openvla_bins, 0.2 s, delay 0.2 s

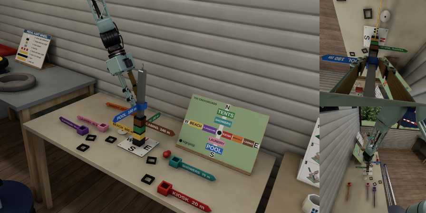R -124 -32 1347, 37 92 14, 53 -33 78, 47. Camera 839, 8 -89 -44

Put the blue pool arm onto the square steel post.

127 136 132 128 128 128 49
